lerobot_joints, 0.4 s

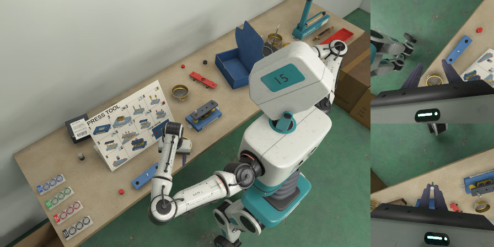R joints 121 67 -109 139 -87 91 -79, 342 -275 982, 18 -12 -98, 52 85 -1, 13. L joints 129 78 -118 131 103 -93 6, 321 322 980, 0 0 -100, 71 71 0, 64. Torso joints 350. Base. Camera -179 702 2172, 43 -38 -82, -65 -76 0
{"right_j1.pos": 121.4, "right_j2.pos": 66.7, "right_j3.pos": -109.1, "right_j4.pos": 138.5, "right_j5.pos": -86.7, "right_j6.pos": 90.7, "right_j7.pos": -78.8, "right_grip.pos": 10, "left_j1.pos": 129.0, "left_j2.pos": 78.5, "left_j3.pos": -117.8, "left_j4.pos": 130.7, "left_j5.pos": 102.6, "left_j6.pos": -93.3, "left_j7.pos": 5.6, "left_grip.pos": 50, "t1.pos": 350.1, "forward.pos": 0.0, "left.pos": 0.0, "turn_left.pos": 0.0}

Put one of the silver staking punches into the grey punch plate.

{"right_j1.pos": 116.7, "right_j2.pos": 45.6, "right_j3.pos": -107.5, "right_j4.pos": 124.7, "right_j5.pos": -85.0, "right_j6.pos": 85.1, "right_j7.pos": -72.2, "right_grip.pos": 0, "left_j1.pos": 129.0, "left_j2.pos": 78.5, "left_j3.pos": -117.8, "left_j4.pos": 130.7, "left_j5.pos": 102.7, "left_j6.pos": -93.3, "left_j7.pos": 5.6, "left_grip.pos": 50, "t1.pos": 350.5, "forward.pos": -0.1, "left.pos": 0.0, "turn_left.pos": 0.0}
